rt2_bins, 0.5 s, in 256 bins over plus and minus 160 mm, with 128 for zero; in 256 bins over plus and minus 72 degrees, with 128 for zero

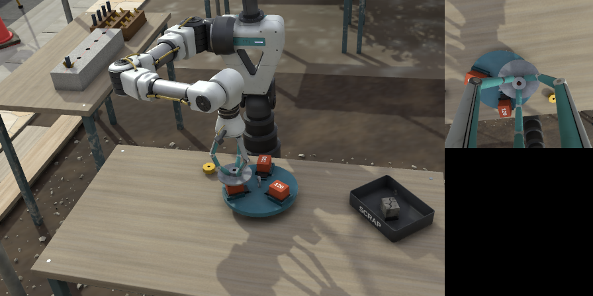R 541 35 140, 0 0 -100, -61 -79 0, 25, tips 0 -17 198, 16 10 198, -17 10 199. Base. Camera 1722 388 1125, -77 -25 -59, -24 97 -9

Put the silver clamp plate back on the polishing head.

0 107 162 115 129 128 159 241 128 127 128 128 128 128 129 129 128 128 128 128
